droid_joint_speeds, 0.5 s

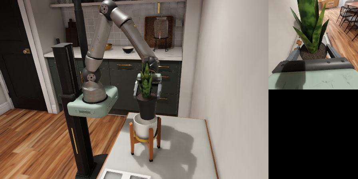R joints -22 16 -32 128 -78 59 -40, 421 -251 321, 2 -92 -39, -100 -1 -4, 93. Torso joints 540. Base. Camera 537 -948 677, -22 88 -42, 97 22 -4

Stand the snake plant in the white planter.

[0.06, 0.41, 0.05, 0.08, -0.10, -0.20, 0.44, 0.25, 0.000, 0.000, 0.000, 0.000]
